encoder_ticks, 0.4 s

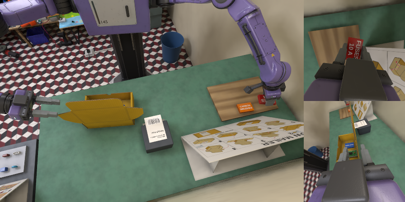R joints 108 51 63 70 17 -87 -66, 593 -209 231, -1 91 -42, 100 1 0, 39. L joints 125 45 0 56 -36 -60 85, 542 685 86, 7 40 -91, 99 -16 1, 44. Torso joints 697. Camera 873 140 779, -46 1 -89, 6 100 -2
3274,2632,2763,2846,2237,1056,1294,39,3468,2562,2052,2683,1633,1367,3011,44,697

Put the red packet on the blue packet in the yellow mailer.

3275,2633,2763,2847,2236,1056,1294,39,3701,2511,1969,2980,1524,1423,3048,39,697
